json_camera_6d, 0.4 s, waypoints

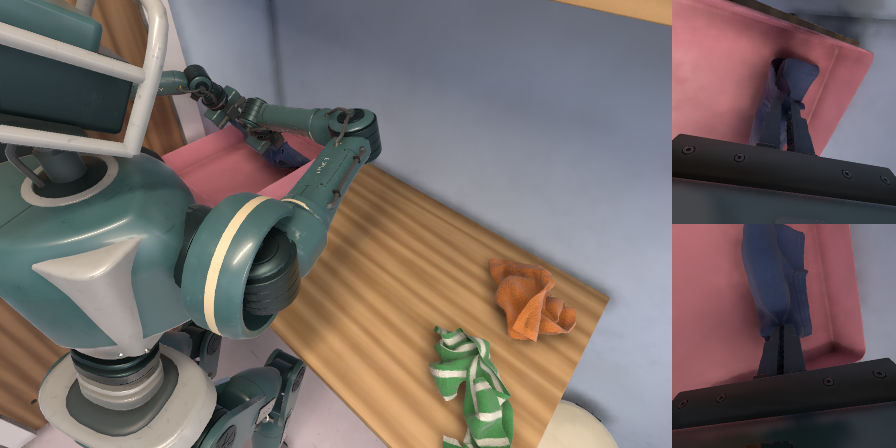R -176 -227 1031, 5 11 99, 60 -80 6, 4. L -287 -302 1109, 34 33 88, 59 -80 7, 9. Base. Camera 1475, 2 -69 -72
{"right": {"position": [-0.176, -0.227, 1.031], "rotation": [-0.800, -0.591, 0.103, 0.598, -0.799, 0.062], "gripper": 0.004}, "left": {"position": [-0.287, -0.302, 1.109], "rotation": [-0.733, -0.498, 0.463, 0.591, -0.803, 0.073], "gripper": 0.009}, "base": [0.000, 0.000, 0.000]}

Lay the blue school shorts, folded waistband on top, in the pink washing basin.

{"right": {"position": [-0.178, -0.222, 1.032], "rotation": [-0.798, -0.594, 0.101, 0.601, -0.796, 0.069], "gripper": 0.005}, "left": {"position": [-0.289, -0.296, 1.109], "rotation": [-0.733, -0.499, 0.462, 0.595, -0.800, 0.079], "gripper": 0.005}, "base": [0.000, 0.000, 0.000]}
